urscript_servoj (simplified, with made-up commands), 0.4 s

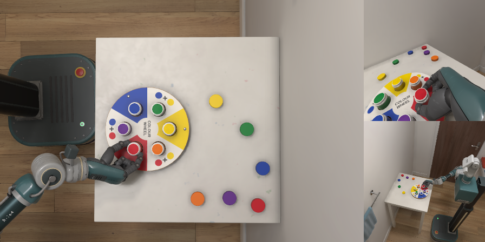R joints -21 58 -20 129 -16 -46 134, 431 -210 50, 54 53 -65, 70 -72 -1, 18, tips 15 23 124, 15 68 125, 7 45 62, -10 43 56, -22 42 51. Torso joints 695. Camera 589 -172 1052, -2 3 -100, 100 -4 -3
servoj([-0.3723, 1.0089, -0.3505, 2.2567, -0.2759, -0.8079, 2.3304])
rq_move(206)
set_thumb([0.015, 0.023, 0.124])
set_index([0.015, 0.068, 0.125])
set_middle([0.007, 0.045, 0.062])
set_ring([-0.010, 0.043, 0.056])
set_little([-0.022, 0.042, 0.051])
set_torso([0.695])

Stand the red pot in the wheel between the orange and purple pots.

servoj([-0.3708, 0.9857, -0.3592, 2.2301, -0.2949, -0.7894, 2.3268])
rq_move(247)
set_thumb([0.016, 0.041, 0.120])
set_index([0.017, 0.051, 0.121])
